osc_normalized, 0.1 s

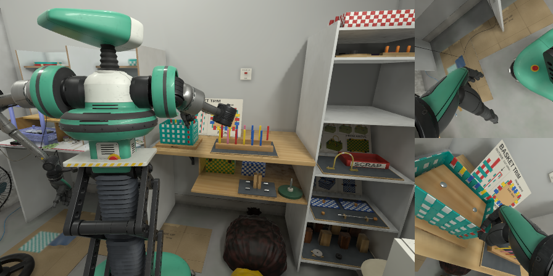R 509 -251 947, 1 -20 -98, 95 -29 7, 0, tips 15 37 125, 16 55 125, 7 45 63, -10 43 56, -22 42 51. L 145 365 639, -50 1 -87, -87 0 50, 96, tips 15 12 123, 21 -106 124, 4 -106 125, -13 -107 122, -28 -104 102. Base. Camera -808 -331 1281, 95 -3 -30, -3 -100 0

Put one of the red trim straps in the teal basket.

[0.000, 0.000, 0.000, 0.000, 0.000, 0.000, 1.00, 0.000, 0.000, 0.000, 0.000, 0.000, 0.000, 0.000, 0.000, 0.000, 0.000, 0.000, 0.000, 0.000, 0.000, 0.000, 0.000, 0.000, 0.000, 0.000, 0.000, 0.000, -1.00, 0.000, 0.000, 0.000, 0.000, 0.000, 0.000, 0.000, 0.000, 0.000, 0.000, 0.000, 0.000, 0.000, 0.000, 0.000, 0.000, 0.000, 0.000]
